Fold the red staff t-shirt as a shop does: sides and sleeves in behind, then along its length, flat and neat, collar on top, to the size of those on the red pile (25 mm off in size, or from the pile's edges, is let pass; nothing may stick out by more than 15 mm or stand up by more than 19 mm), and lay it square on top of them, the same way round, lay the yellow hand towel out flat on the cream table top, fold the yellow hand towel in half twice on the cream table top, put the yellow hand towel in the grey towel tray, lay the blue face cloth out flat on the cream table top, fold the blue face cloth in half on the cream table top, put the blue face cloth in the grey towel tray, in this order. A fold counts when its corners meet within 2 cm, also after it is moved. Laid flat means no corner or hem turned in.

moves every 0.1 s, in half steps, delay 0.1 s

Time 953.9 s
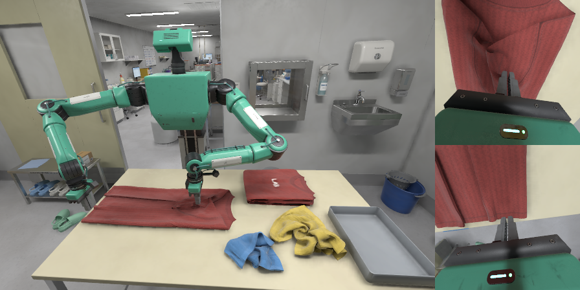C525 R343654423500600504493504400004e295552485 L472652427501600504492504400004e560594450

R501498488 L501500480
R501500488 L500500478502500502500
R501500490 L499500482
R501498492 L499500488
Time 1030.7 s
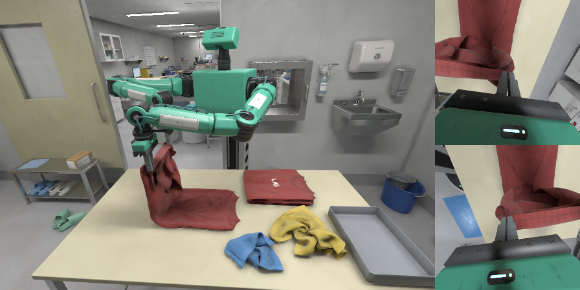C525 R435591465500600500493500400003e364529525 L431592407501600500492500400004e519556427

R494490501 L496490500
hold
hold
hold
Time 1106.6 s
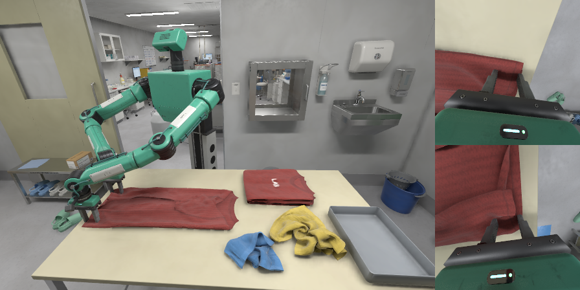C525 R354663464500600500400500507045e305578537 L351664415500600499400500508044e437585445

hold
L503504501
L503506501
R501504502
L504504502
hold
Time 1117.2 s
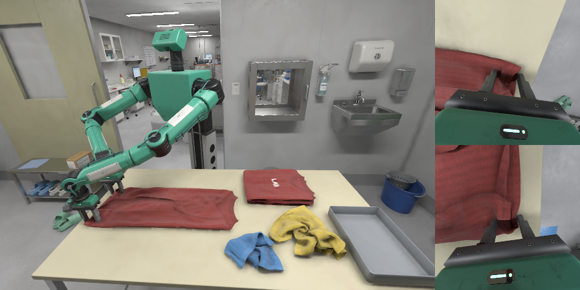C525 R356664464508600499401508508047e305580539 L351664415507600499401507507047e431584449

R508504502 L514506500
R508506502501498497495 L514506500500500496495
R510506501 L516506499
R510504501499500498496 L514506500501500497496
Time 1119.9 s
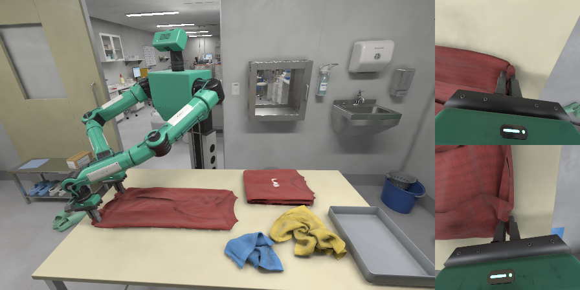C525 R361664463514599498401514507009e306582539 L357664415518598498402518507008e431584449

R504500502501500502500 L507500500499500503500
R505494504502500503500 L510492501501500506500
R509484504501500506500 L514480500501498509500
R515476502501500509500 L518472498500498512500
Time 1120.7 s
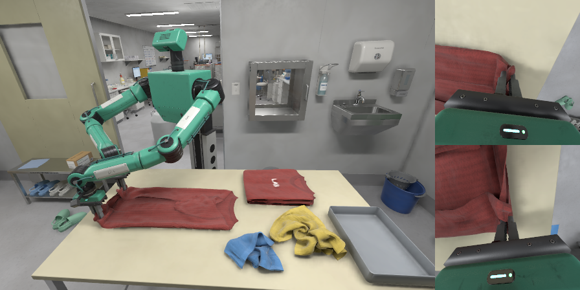C525 R365657464507600499401507507005e307579535 L362657414507600499401508507007e446586438

R528476499501500506500 L527476497501500506500
R526478500500500504500 L528476499501500506500
R528478499500500504500 L528476499500500504500
R526478500500500504500 L526478500500500504500
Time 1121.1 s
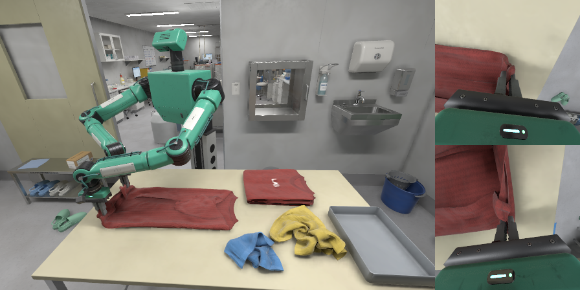C525 R372652463502600500400502508005e309577530 L369652414503600500400503507007e458586432

R522480501500500504500 L522482501500500504500
R514486500 L517488501
R507492500 L508492502
hold
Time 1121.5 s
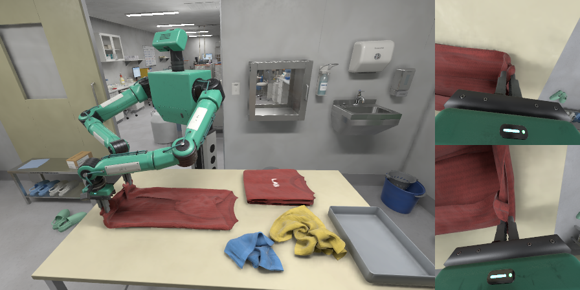C525 R375649463500600501400500508005e311576527 L372649414500600500400500507007e463586431

hold
hold
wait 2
L501500502
hold
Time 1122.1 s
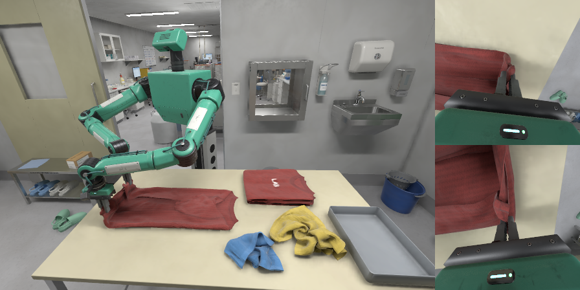C525 R375649463501600501400501508005e311576527 L372649414501600500400501507007e463586431

hold
L501498502
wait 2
R508492502 L506492501
R513484501 L512484500
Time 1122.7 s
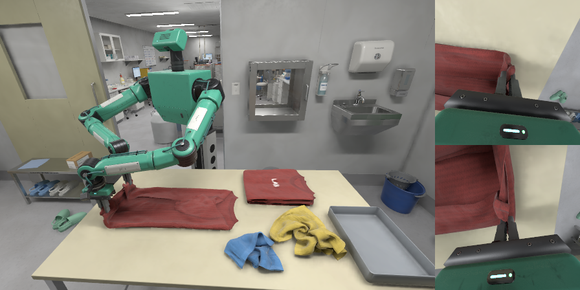C525 R375648463501600501400501508005e311576527 L372649414501600500400501507007e463586430

R522474501 L521472499499500503500
R531464500 L529462501
R537456498 L535454499
R538452500 L537452498
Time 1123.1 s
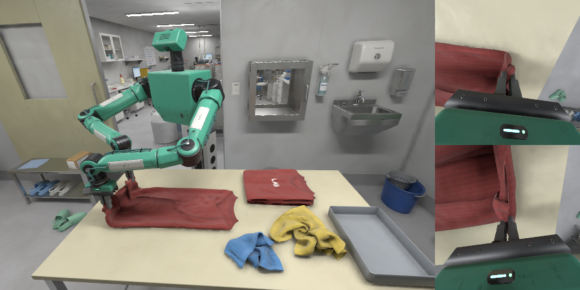C525 R380643463501600501400501508005e312575524 L377643413500600500400500507007e468585428

R539452499498500501500 L538452497
R538454500 L539454499
R540454501 L539452499
R542454500 L542454500e533478484
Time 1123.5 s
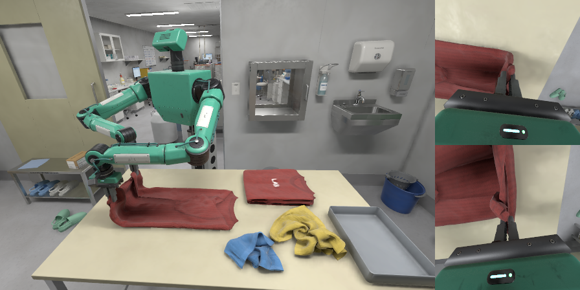C525 R390631462500600500400500508005e316571517 L386631412499600500400499507007e479581424

R542456500 L542456500
R542456500 L544456498
R542456500e525478468 L542456500
R543458501 L544456498
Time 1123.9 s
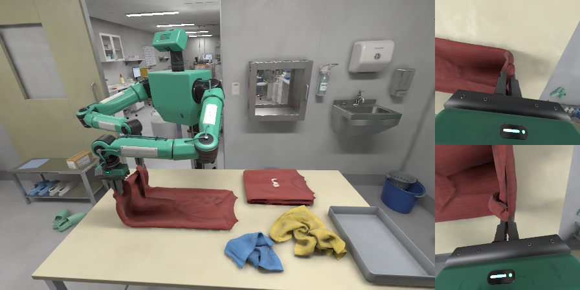C525 R398623461500600500400500508005e320568512 L394623412499600500400499507007e486578422

R545458500 L544458498500502500500
R545460500 L545458500
R545460500 L545458500
R545460500 L544460498
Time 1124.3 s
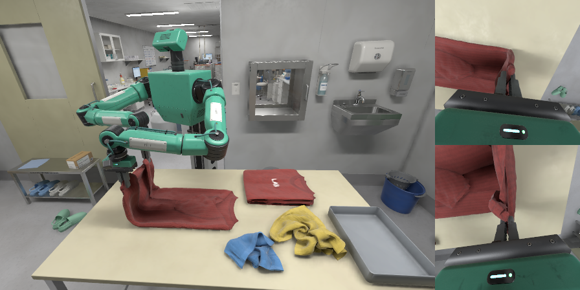C525 R409613461500600500400500508005e328563504 L405613411499600500400499508007e497573420

R545462500 L547462499
R547464499 L545462500
R548464501 L548462501
R548464501498500501500 L549466500
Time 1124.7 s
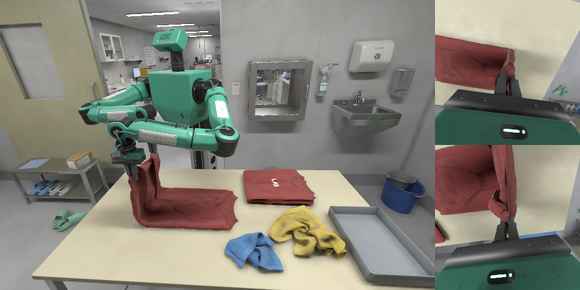C525 R419606460500600500400500508005e334560499 L415606410499600499400499508007e504570420

R546468502 L547468499e544468498
R543472501 L543472501e541460498
R530480503 L530478503e531472500
R518488503 L517488501
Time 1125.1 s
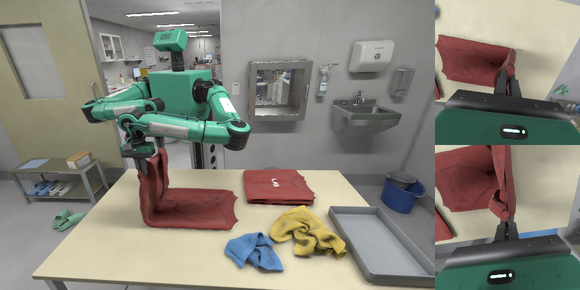C525 R429599460500600500400500508005e344556492 L425599410499600499400499508007e516563420

R507494503 L507494503
hold
hold
hold
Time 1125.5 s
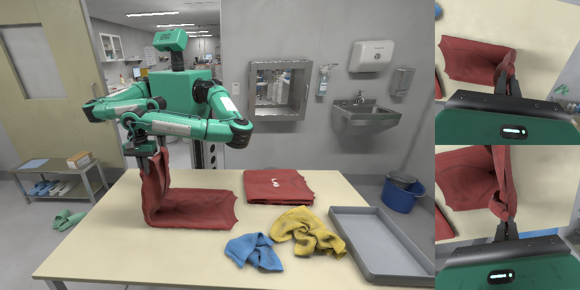C525 R430599460500600499400500508005e344556492 L426599410500600500400500508007e517562420

hold
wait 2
R498500504 L498496504
hold
hold
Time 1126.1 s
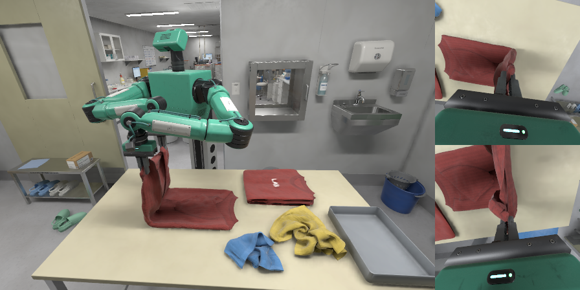C525 R430599460500600499400500508005e344556492 L426599410500600500400500508007e517562420

hold
L499498503
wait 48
R498498504 L498498504
R496498505 L495498503 B500501500
R495498503 L495498503 B499502500
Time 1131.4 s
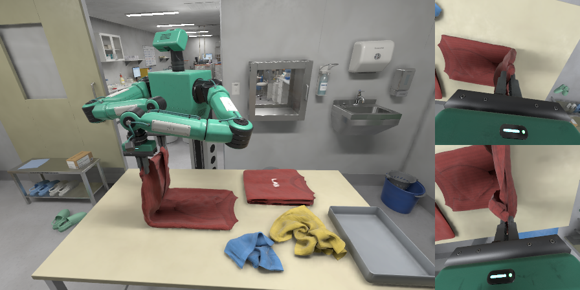C525 R430599460500600499400500508005e344556492 L426599410500600500400500508007e516562420

R492498503 L492498503 B498502501
R492498505 L490496504 B498503501
R490498506 L487496506 B498504501
R486498504 L484498505 B498505501
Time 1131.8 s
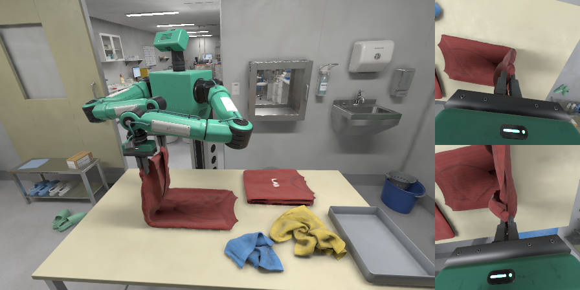C525 R430599460500600499400500507005e344556492 L426598410500600500400500508007e516563420

R483498503 L483498503 B497506502
R482498504 L482498504500502500500 B497507502
R481498507500502500500 L480498505 B496508502
R478498506 L478496506 B496508502
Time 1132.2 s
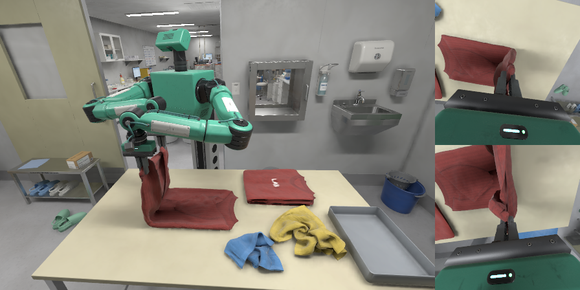C525 R430599460500600499400500507005e344556493 L426599410500600500400500508007e516563419

R475498506 L475496506 B495509502
R475498506 L471498506 B495510503
R473498505501502502500 L471498506500502500500 B495510503
R473498505 L471498506 B495510503
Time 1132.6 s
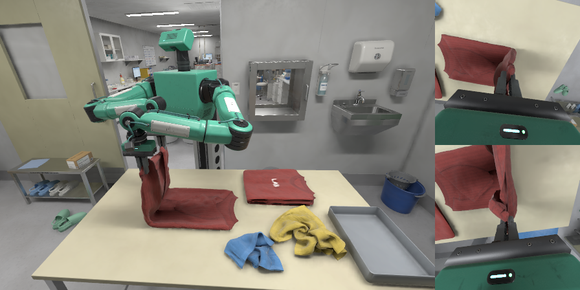C525 R430599460500600500400500507005e345556494 L426599410500600500400500507007e516563418

R468498505 L468498505 B494511503
R467498508 L465498507 B493513503
R467498508500502500500 L465498507498502501500 B493513503
R469498507 L466496509 B494513503
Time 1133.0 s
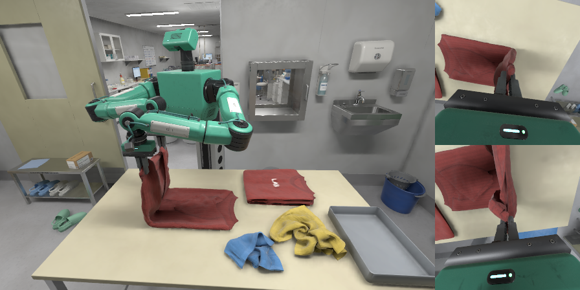C525 R430599460500600500400500507005e346556497 L426599410500600500400500508007e516564417

R466498506 L465496507 B494513504
R462500506 L459498505 B493514504
R462500506500502500500 L458498508500502500500 B492514503
R463498508 L461498509 B492514503
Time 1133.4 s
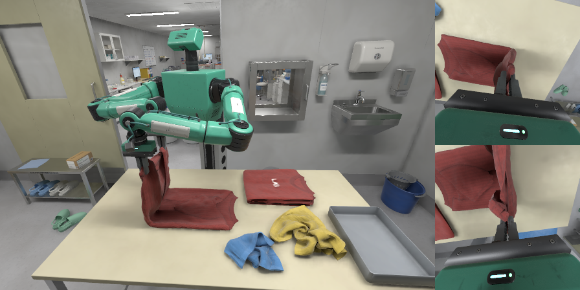C525 R430599460500600500400500507005e347556499 L426599410500600500400500507007e517564417

R461496509498502501500 L461498509 B492515504
R460498507 L458498508500502500500 B493515504
R464500505 L459498505 B493515504
R462500506500502500500 L457498506498502501500 B492515504
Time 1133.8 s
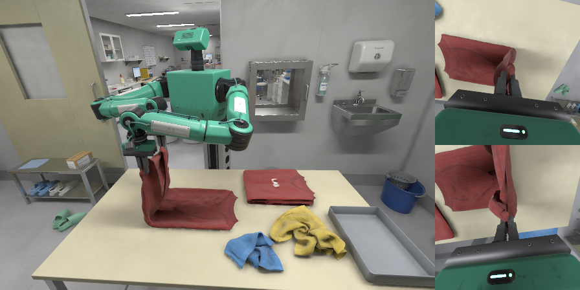C525 R430599460499600499400500507005e349555502 L426599410500600500400500508007e516563417

R461498508 L458498507 B492515504
R462496510 L459496509 B492515504
R461498508500502500500 L460496506500502500500 B492515504
R462498505 L460498506 B492515504
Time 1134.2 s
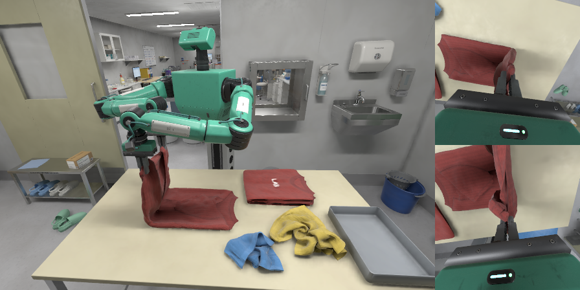C525 R430599460500600499400500507005e351555507 L426598410500600500400500507007e517563419

R463498504 L461498508 B493515504
R463498504501500502500 L461498508 B493515504
R463498506501502502500 L462498505498502501500 B493514504
R465498507 L463498506 B493514503
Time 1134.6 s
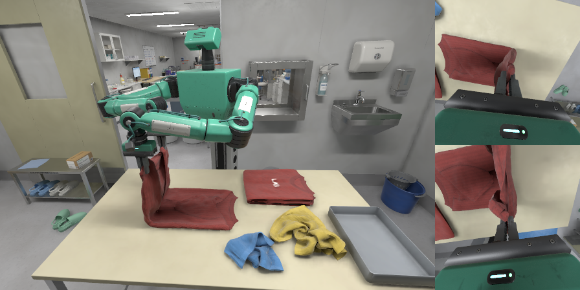C525 R430599460500600500400500507005e353555510 L426599410500600500400500507007e517562420

R465498507500502500500 L464498508 B493514503
R466500504 L465498507500502500500e462488509 B493513503
R469500505 L467498506 B493513504
R469498505 L467496506 B493513504
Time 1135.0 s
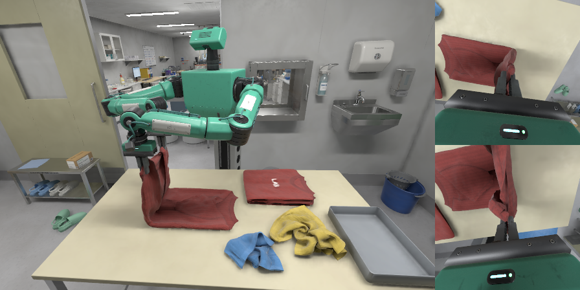C525 R430599460500600500400500507005e357555515 L426599410500600500400500507007e517560422

R471498506500502500500 L469498505 B494512503
R473498505 L471498506499502503500 B495511503
R473498505 L471498506 B495511503
R475498504 L475498504 B494510502
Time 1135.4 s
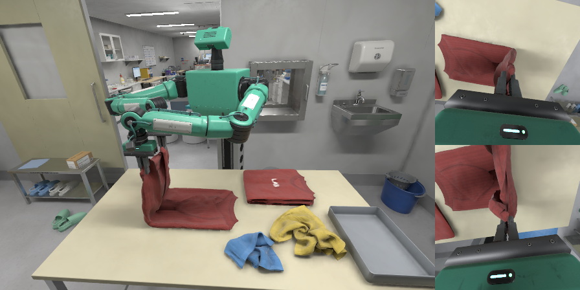C525 R430599460500600500400500507005e359555518 L426599410499600500400499507007e517559424

R479498504 L478498505500500500500 B495509502
R480498505498502501500 L478496505 B496509502
R481498503 L479498504500502500500 B496508502
R483498502 L481500503 B496507502
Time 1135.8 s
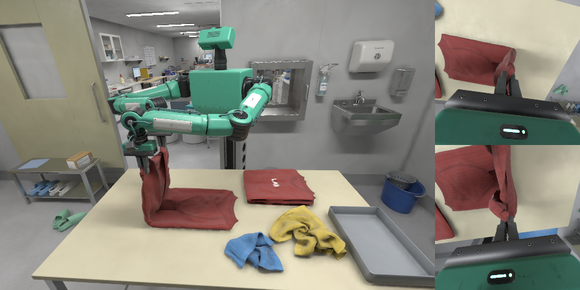C525 R430599460500600499400500507005e362554522 L426599410499600500400499507007e517558427

R486498503 L486498503 B496507502
R488498504 L487496504 B497506502
R490498503 L490498503 B498505501
R492498502 L492498502 B498504501
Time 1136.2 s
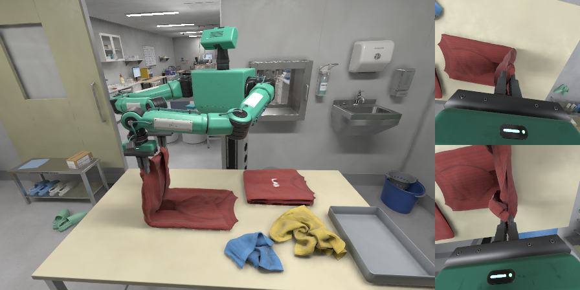C525 R430599460500600499400500507005e364554523 L426599410499600500400499507007e517557429

R492498502 L493498504 B498503501
R496498502501502502500 L497496504 B499502501
R499496503 L499496503 B499502500
R501498502500500500500
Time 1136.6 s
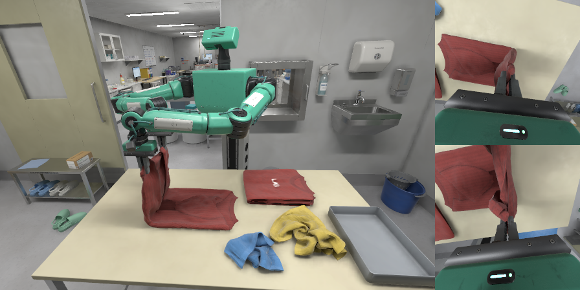C525 R430599460499600500400499507005e365554524 L426598410499600500400499507007e517556430

hold
hold
hold
hold
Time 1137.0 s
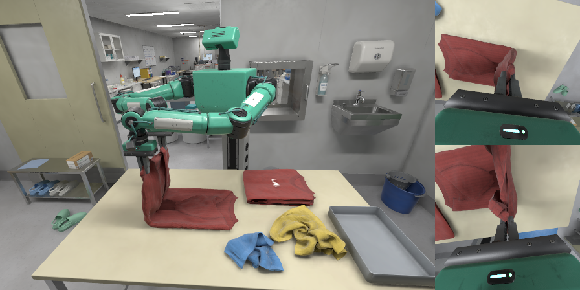C525 R430599460500600500400500507005e364554524 L426599410499600500400499507007e517556430

hold
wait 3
R507494501 L507494501
R512490501 L512490501
R522484500 L521486501
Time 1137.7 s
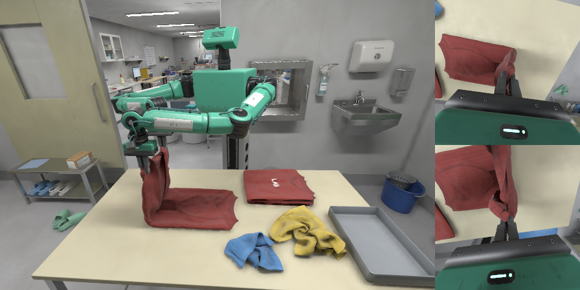C525 R431598460500600499400500507005e365554523 L427598410499600500400499507007e518556429

R535482499 L531484500
R546486498 L544488499
R555494498502500499500 L552494497
R555508498 L552506497
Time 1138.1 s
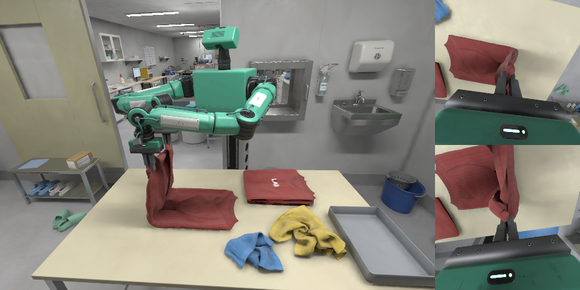C525 R440596459500600500400500507005e369553517 L436596410499600500400499507007e526557426

R548520499 L548520499
R545530500 L545530500501502497500
R542534500 L540534500
R540534500 L540536500500500500500
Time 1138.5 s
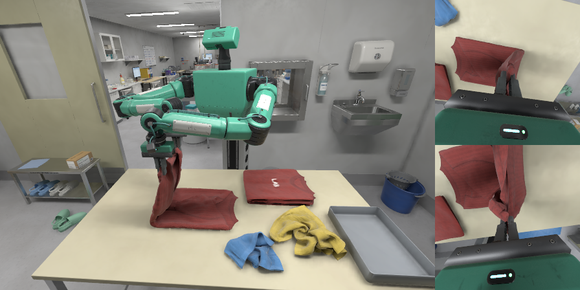C525 R449601459500600500400500507005e373556512 L444601409500600500400500508007e534561424

R540536500 L542536500
R542536500 L542536500
R540534500 L539534499
R540534500 L540536500
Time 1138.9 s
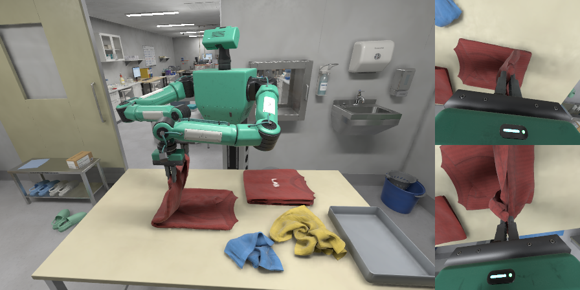C525 R457609458500600501400500507005e378561507 L453609408500600500400500507007e543567422

R540534500 L540536500
R540536500 L539536499
R538536499 L538536499
R538536499 L538538501
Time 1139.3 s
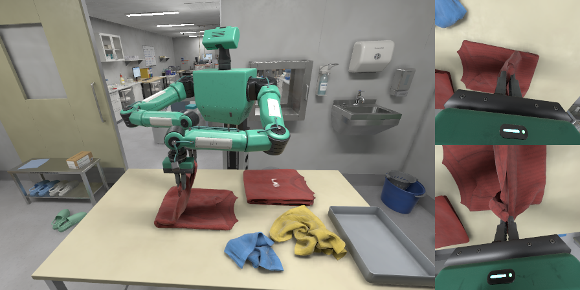C525 R467619457500600501400500507005e386567501 L462619408500600500400500507007e554573422

R538538501 L538538499e534512501
R538538499 L538536499
R536538500 L538538499
R536538500 L536540500
